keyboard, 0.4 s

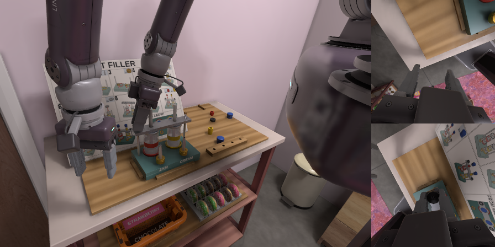R -119 278 479, -28 96 -9, -32 0 95, 26. L -176 305 316, -1 100 0, 100 1 -2, 57. Base. Camera 438, 3 49 87, 100 -7 0

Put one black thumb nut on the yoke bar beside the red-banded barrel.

R> a1 e1 z15
